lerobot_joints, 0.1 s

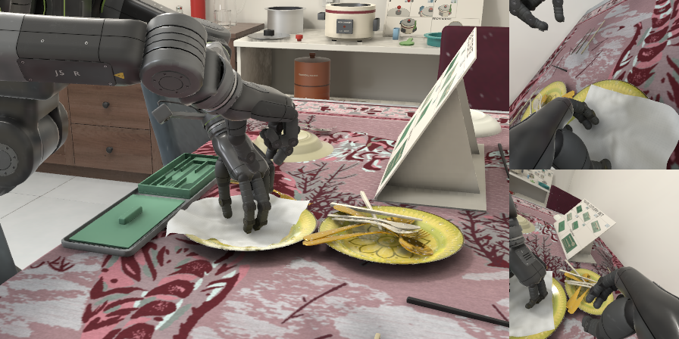R joints 80 89 -77 90 133 -52 -48, 463 -442 923, 11 29 -95, 80 55 26, 18, tips 15 30 124, 24 64 126, 6 63 125, -10 40 66, -21 39 60. L joints 75 -16 -92 69 46 -56 42, 420 -286 772, 0 -1 -100, -60 80 -1, 54, tips 15 -12 124, 23 -81 125, 6 -82 125, -10 -40 66, -22 -39 59. Torso joints 228. Base. Camera 479 -1302 1197, -3 95 -32, 100 3 -1
{"right_j1.pos": 79.8, "right_j2.pos": 89.0, "right_j3.pos": -77.4, "right_j4.pos": 90.4, "right_j5.pos": 133.4, "right_j6.pos": -52.2, "right_j7.pos": -47.8, "right_grip.pos": 19, "right_thumb_x.pos": 15.2, "right_thumb_y.pos": 30.3, "right_thumb_z.pos": 124.4, "right_index_x.pos": 23.7, "right_index_y.pos": 63.7, "right_index_z.pos": 125.8, "right_middle_x.pos": 5.9, "right_middle_y.pos": 63.0, "right_middle_z.pos": 125.2, "right_ring_x.pos": -9.6, "right_ring_y.pos": 40.1, "right_ring_z.pos": 66.1, "right_little_x.pos": -21.1, "right_little_y.pos": 39.1, "right_little_z.pos": 59.9, "left_j1.pos": 75.1, "left_j2.pos": -16.3, "left_j3.pos": -92.2, "left_j4.pos": 68.7, "left_j5.pos": 46.3, "left_j6.pos": -55.5, "left_j7.pos": 41.6, "left_grip.pos": 56, "left_thumb_x.pos": 15.2, "left_thumb_y.pos": -12.4, "left_thumb_z.pos": 124.1, "left_index_x.pos": 23.5, "left_index_y.pos": -81.4, "left_index_z.pos": 125.2, "left_middle_x.pos": 6.0, "left_middle_y.pos": -81.6, "left_middle_z.pos": 124.8, "left_ring_x.pos": -10.0, "left_ring_y.pos": -40.0, "left_ring_z.pos": 66.1, "left_little_x.pos": -21.7, "left_little_y.pos": -38.9, "left_little_z.pos": 59.5, "t1.pos": 227.8, "forward.pos": 0.0, "left.pos": 0.0, "turn_left.pos": 0.0}

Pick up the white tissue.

{"right_j1.pos": 79.8, "right_j2.pos": 89.0, "right_j3.pos": -77.4, "right_j4.pos": 90.4, "right_j5.pos": 133.4, "right_j6.pos": -52.2, "right_j7.pos": -47.8, "right_grip.pos": 19, "right_thumb_x.pos": 15.3, "right_thumb_y.pos": 30.3, "right_thumb_z.pos": 124.4, "right_index_x.pos": 23.8, "right_index_y.pos": 63.5, "right_index_z.pos": 125.2, "right_middle_x.pos": 5.9, "right_middle_y.pos": 63.2, "right_middle_z.pos": 125.3, "right_ring_x.pos": -9.7, "right_ring_y.pos": 40.1, "right_ring_z.pos": 66.2, "right_little_x.pos": -20.6, "right_little_y.pos": 38.6, "right_little_z.pos": 60.1, "left_j1.pos": 74.9, "left_j2.pos": -16.4, "left_j3.pos": -92.3, "left_j4.pos": 68.4, "left_j5.pos": 46.1, "left_j6.pos": -55.3, "left_j7.pos": 41.4, "left_grip.pos": 57, "left_thumb_x.pos": 15.3, "left_thumb_y.pos": -12.1, "left_thumb_z.pos": 124.1, "left_index_x.pos": 23.4, "left_index_y.pos": -81.8, "left_index_z.pos": 125.1, "left_middle_x.pos": 6.0, "left_middle_y.pos": -81.7, "left_middle_z.pos": 124.8, "left_ring_x.pos": -10.0, "left_ring_y.pos": -40.1, "left_ring_z.pos": 66.2, "left_little_x.pos": -21.4, "left_little_y.pos": -38.9, "left_little_z.pos": 59.6, "t1.pos": 227.8, "forward.pos": -0.1, "left.pos": 0.3, "turn_left.pos": 0.0}
